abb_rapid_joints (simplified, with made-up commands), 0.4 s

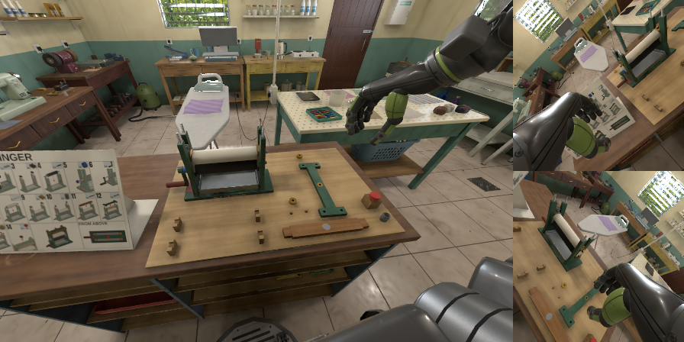R joints 138 82 -92 118 104 -93 25, 352 -331 342, 0 0 -100, 97 26 0, 34, tips 15 22 125, 21 72 125, 4 71 125, -12 72 121, -27 74 109. L joints 82 73 -27 118 96 -108 29, 354 327 343, 0 0 -100, -97 26 0, 44, tips 15 -18 124, 21 -76 126, 4 -77 125, -13 -77 122, -28 -79 109. Torso joints 431. Base. Head -16 42. Camera 103 -22 527, 71 -20 -67, -27 -96 0
T_ROB_R: MoveAbsJ [138.4,82.0,-91.5,118.1,103.9,-93.3,25.4], v10, fine, tool0;
T_ROB_R: g_MoveTo 34.1;
T_ROB_R: Set_thumb [15.0,22.2,124.6];
T_ROB_R: Set_index [21.3,71.6,125.3];
T_ROB_R: Set_middle [4.0,71.1,124.9];
T_ROB_R: Set_ring [-12.2,72.0,121.4];
T_ROB_R: Set_little [-27.4,74.2,108.7];
T_ROB_L: MoveAbsJ [82.5,72.8,-27.1,118.4,96.4,-107.8,29.1], v10, fine, tool0;
T_ROB_L: g_MoveTo 43.8;
T_ROB_L: Set_thumb [14.9,-17.8,124.3];
T_ROB_L: Set_index [20.9,-76.3,125.6];
T_ROB_L: Set_middle [3.9,-76.8,124.9];
T_ROB_L: Set_ring [-12.7,-76.6,121.6];
T_ROB_L: Set_little [-27.9,-78.5,109.4];
Set_torso [431.0];
Set_base [0.0,0.0,0.0];
Set_head [-15.9,42.0];

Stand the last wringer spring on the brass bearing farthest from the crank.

T_ROB_R: MoveAbsJ [138.5,80.9,-91.5,118.4,104.0,-93.2,26.5], v400, fine, tool0;
T_ROB_R: g_MoveTo 33.8;
T_ROB_R: Set_thumb [15.1,22.2,124.6];
T_ROB_R: Set_little [-27.5,74.3,108.7];
T_ROB_L: MoveAbsJ [81.3,74.1,-26.7,117.8,96.7,-106.8,27.7], v400, fine, tool0;
T_ROB_L: Set_thumb [15.0,-17.6,124.3];
T_ROB_L: Set_ring [-12.6,-76.7,121.6];
T_ROB_L: Set_little [-27.9,-78.7,109.4];
Set_base [-13.9,-81.9,-7.1];
Set_head [-16.0,42.0];
